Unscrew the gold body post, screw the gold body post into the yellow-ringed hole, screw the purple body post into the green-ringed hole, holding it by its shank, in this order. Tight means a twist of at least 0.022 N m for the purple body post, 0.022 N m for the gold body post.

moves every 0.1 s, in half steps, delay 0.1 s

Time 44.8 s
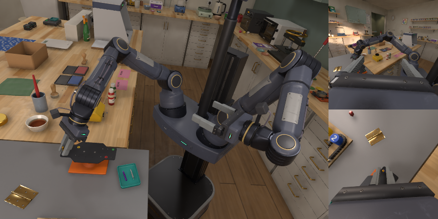C535 R428657384462587467434500575015e459592481 L544591385426507567567503574110e618557411

R499502504500594500500
R501500504500592500500
R501500504500592500500e543542412
R503502505500590500500
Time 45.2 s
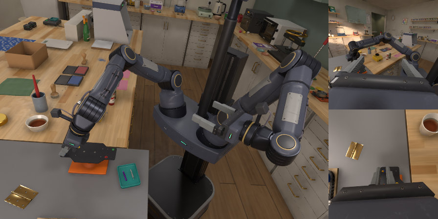C535 R427657385450587499498500600015e468593464 L544591385426507566567503574110e618557411

R503502505500576502500
R504502503500554502485
R499500504500526500500
R499502504500508500500
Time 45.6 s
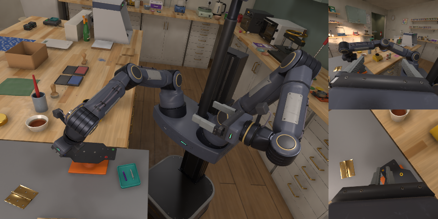C535 R428657385456587523547500588015e477605447 L544591384426507566567503574110e618557411

hold
hold
hold
R500500500500496500500
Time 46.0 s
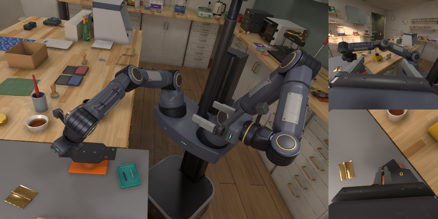C535 R428657385456587524548500588005e478606446 L544591385426507566567503574110e618557411

R500500500500480500500
R500500500498460500500
R498500498498436500500e456444573
R498500498500416500500
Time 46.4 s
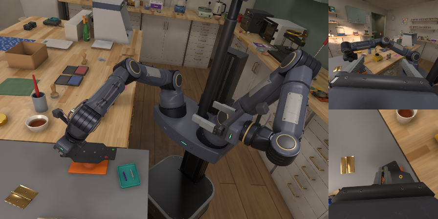C535 R428657385452587514528500596005e475601451 L544591385426507567567503574110e618557411

R500500498500408500500
R500500498500408500500
R500500498500408500500e457490582
R502500498500408500500
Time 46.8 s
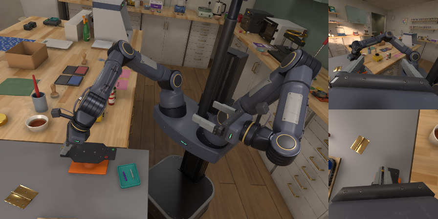C535 R428657385454587480460500592005e465591470 L544591385426507566567503574110e618557411

R502500498500408502500
R504500499502408502500e453538558
R504500499502408502500
R504500499500408500500
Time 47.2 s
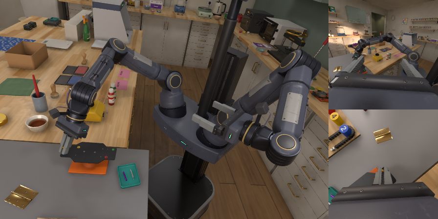C535 R428657384478587456411500545005e455595486 L543591385426507566567503574110e618557411

R504500499500408500500
R504500499500406502500e479574480
R504500501498408502500
R504500501498412502500
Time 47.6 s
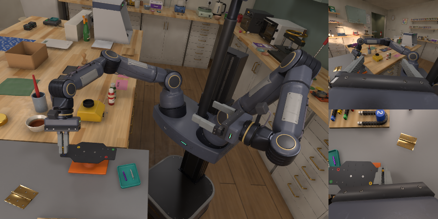C535 R429657384512587452403501477005e448610487 L543591385426507566567503574110e618557411

R504500501498426502500
R502500500500446502510
R502500500500472502500
hold
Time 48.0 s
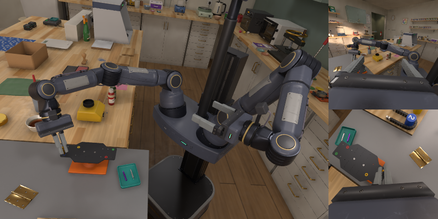C535 R429657384534586463425501434005e452617471 L543591385426507566567503574110e618557411

hold
hold
hold
R500502502500520502500
R500500500500542500500
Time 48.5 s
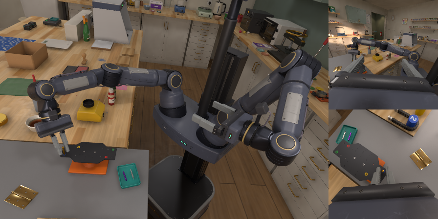C535 R429657384534587463426500433015e453618470 L544591385426507566567503574110e618557411

R500500502500564500500e473478578
R498500500500584500500
R498500502500592500500
R499500504500594500500e512432535
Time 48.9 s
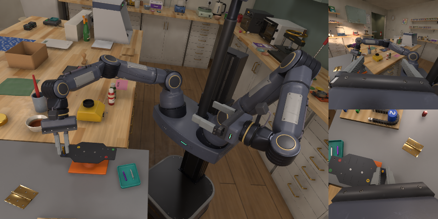C535 R429657384514587452404500472015e448612485 L544591385426507566567503574110e618557411

R499500504498592500500
R500500502498594500500
R500500502500592500500e544442459
R498500502500594498500
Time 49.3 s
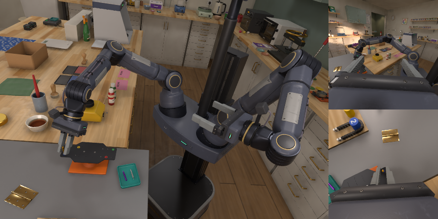C535 R428657384479587455409499541015e454597487 L544591385426507567567503574110e618557411

R497500504498596498500
R499500504498594500500
R501500504500594502500e543508418
R501500504500592500500
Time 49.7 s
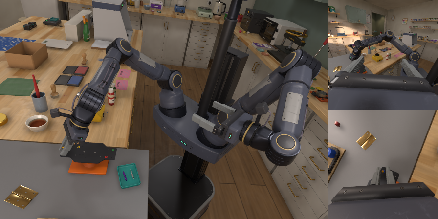C535 R427657384455587478457500590015e464590473 L544591385426507567567503574110e618557411

R501502506500592500500
R501502504500588500500
R504502503500572500500
R503502505500552500485
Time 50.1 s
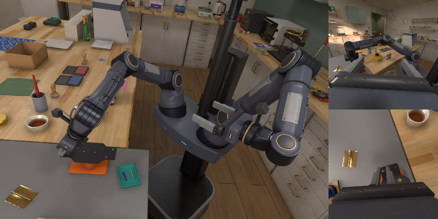C535 R427657385452587512524500597015e473598454 L544591385426507566567503574110e618557411

R501500504500528500500
hold
hold
hold
